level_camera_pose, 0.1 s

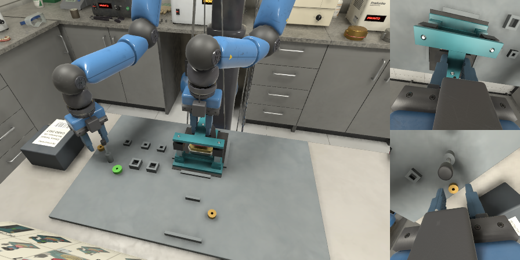R -310 512 494, 0 100 0, -68 0 -74, 40. L 16 436 473, 0 100 0, -98 0 21, 29. Base. Camera 1445, 0 68 73, 100 1 0
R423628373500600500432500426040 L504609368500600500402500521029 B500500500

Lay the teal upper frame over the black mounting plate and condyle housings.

L504611368500600500402500521000
